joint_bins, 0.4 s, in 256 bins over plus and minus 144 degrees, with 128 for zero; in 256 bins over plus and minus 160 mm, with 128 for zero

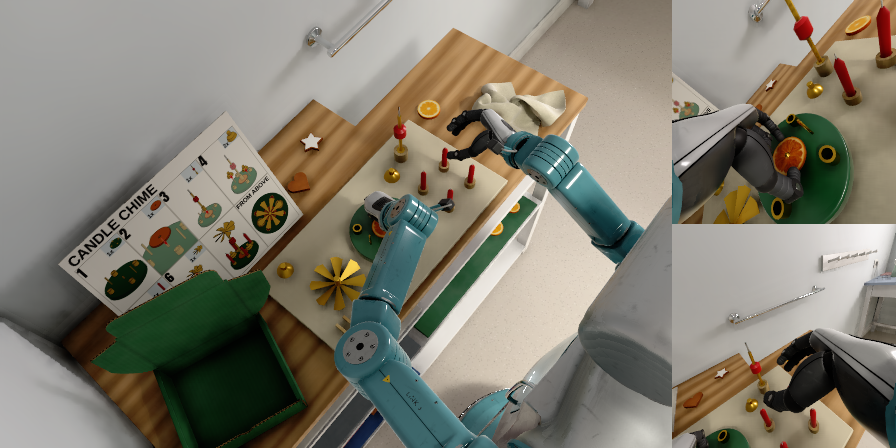R joints 13 8 -7 126 -7 -77 80, 525 -221 1045, 62 45 -64, 59 -81 0, 44, tips 15 17 124, 24 76 125, 6 76 125. L joints 67 -1 -86 63 28 -65 71, 558 -51 892, 0 0 -100, -100 8 0, 30, tips 15 -15 113, 17 -75 113, 6 -45 62. Torso joints 381. Base. Camera 117 328 2027, 40 -24 -88, -69 -72 -12

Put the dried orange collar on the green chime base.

128 128 128 128 128 128 128 118 128 128 128 128 128 128 128 128 128 128 128 128 127 128 129 128 39 128 128 128 128 128 128 128 128 128 128 128 128 128
